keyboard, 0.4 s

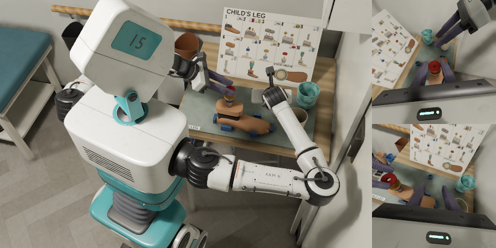R 224 1080 940, 6 71 70, 100 0 -9, 54. L 87 1060 959, 78 63 7, 9 0 -100, 41. Base. Camera 1285, -6 80 60, 100 7 0

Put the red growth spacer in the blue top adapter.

L> f5 x10
